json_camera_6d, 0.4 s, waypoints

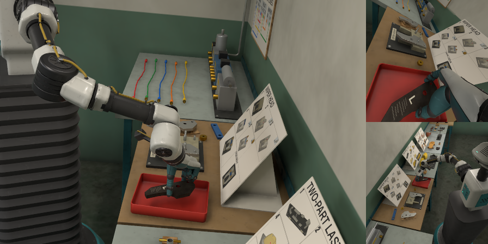R -13 187 1248, -8 90 43, 58 -30 75, 79, tips 14 2 126, 25 87 128, 5 103 125, -10 43 56, -22 42 51. Base. Camera 764, 9 -90 -42
{"arm": {"position": [-0.013, 0.187, 1.248], "rotation": [-0.809, -0.311, 0.498, 0.581, -0.305, 0.754], "gripper": 0.079, "thumb": [0.014, 0.002, 0.126], "index": [0.025, 0.087, 0.128], "middle": [0.005, 0.103, 0.125], "ring": [-0.010, 0.043, 0.056], "little": [-0.022, 0.042, 0.051]}, "base": [0.000, 0.000, 0.000]}

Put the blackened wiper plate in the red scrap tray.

{"arm": {"position": [-0.013, 0.188, 1.247], "rotation": [-0.809, -0.312, 0.498, 0.581, -0.298, 0.757], "gripper": 0.063, "thumb": [0.018, 0.053, 0.117], "index": [0.019, 0.069, 0.127], "middle": [0.009, 0.066, 0.121], "ring": [-0.010, 0.043, 0.056], "little": [-0.021, 0.041, 0.051]}, "base": [0.000, 0.000, 0.000]}
